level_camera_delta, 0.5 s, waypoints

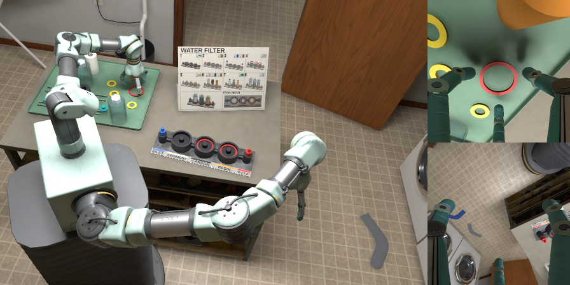R 324 1000 615, 0 100 0, -39 0 92, 142, tips 0 -82 147, 71 41 147, -71 41 147. L -256 1281 1358, 0 100 0, 61 0 79, 84, tips 0 50 147, 43 -25 147, -43 -25 147. Base. Camera 1321, 7 78 63, 100 -9 0

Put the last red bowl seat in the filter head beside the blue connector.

R500500500 L502518498500500500501t500500500i501500500m500499500 B500500500
